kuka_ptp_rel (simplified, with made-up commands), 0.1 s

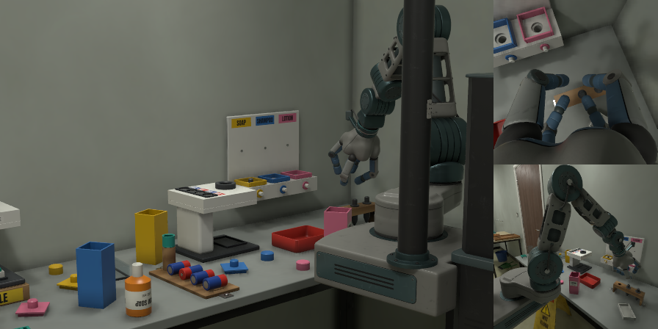R joints 76 -48 10 127 -3 8 131, 505 -361 152, 53 -23 -82, -81 -42 -41, 40, tips 0 -29 157, 30 0 157, 0 30 157, -30 0 158. Torso joints 567. Base. Camera -803 1274 528, 71 -68 -16, -69 -72 -1

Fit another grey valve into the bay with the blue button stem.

PTP_REL {A1 0.53, A2 0.32, A3 0.57, A4 0.15, A5 -0.50, A6 -0.69, A7 -0.68}
GRIP(39.8)
